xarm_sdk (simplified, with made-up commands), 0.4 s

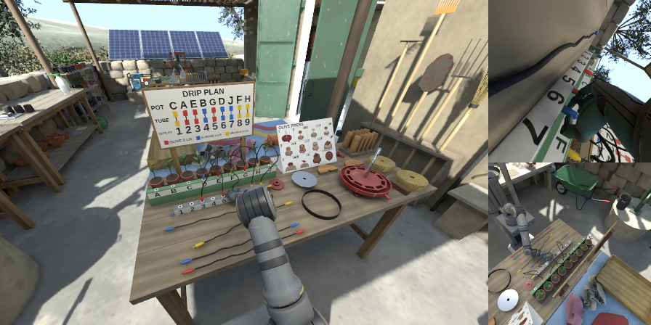R 655 -34 886, 93 -5 -36, 6 100 0, 5, tips 10 26 89, 15 51 92, 5 38 52. Base. Head -20 34. Camera 23 129 1513, 78 -28 -57, -34 -94 0
arm.set_servo_cartesian([655.0, -34.3, 885.6, 179.8, 68.8, 176.6])
arm.set_gripper_position(58)
arm.move_thumb(9.7, 26.2, 88.8)
arm.move_index(15.0, 50.8, 92.0)
arm.move_middle(5.5, 37.8, 52.4)
base.move(0.0, 0.0, 0.0)
head.move(-19.8, 34.5)

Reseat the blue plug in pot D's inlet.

arm.set_servo_cartesian([603.7, -24.8, 906.9, 178.6, 69.0, 171.8])
arm.set_gripper_position(142)
arm.move_thumb(14.1, 21.3, 90.4)
arm.move_index(14.0, 57.5, 91.3)
arm.move_middle(5.5, 37.0, 60.3)
